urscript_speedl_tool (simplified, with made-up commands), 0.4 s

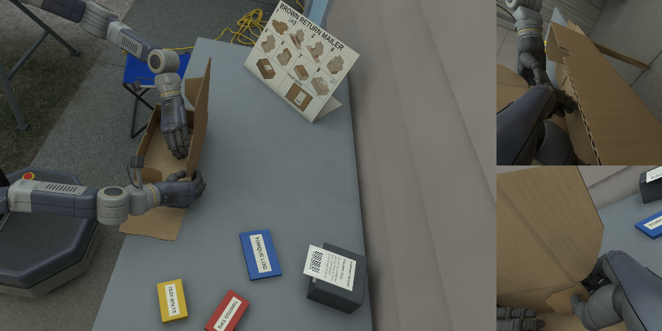R -36 792 590, 21 43 88, 97 -1 -23, 1, tips 16 43 120, 21 58 123, 4 59 123, -12 61 120, -28 62 109. L -73 830 727, 45 89 -8, 11 4 99, 89, tips 9 6 124, 16 -98 125, 4 -98 125, -12 -98 122, -28 -99 105. Base. Camera 1663, 12 77 62, 99 -15 0

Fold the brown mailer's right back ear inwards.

right: speedl(in_tool([0.000, 0.001, 0.000, 0.00, 0.00, 0.00]), a=5)
right: rq_move(243)
right: set_thumb([-0.007, -0.038, 0.017])
right: set_index([0.001, 0.020, 0.011])
right: set_middle([-0.001, 0.011, 0.007])
right: set_ring([-0.001, 0.007, 0.004])
right: set_little([0.000, -0.002, 0.000])
left: speedl(in_tool([0.000, 0.000, 0.000, 0.00, 0.00, 0.00]), a=5)
left: rq_move(24)
left: set_thumb([0.000, 0.000, 0.000])
left: set_index([0.000, 0.000, 0.000])
left: set_middle([0.000, 0.000, 0.000])
left: set_ring([0.000, 0.000, 0.000])
left: set_little([0.000, 0.000, 0.000])
set_base([0.000, 0.000, 0.000])
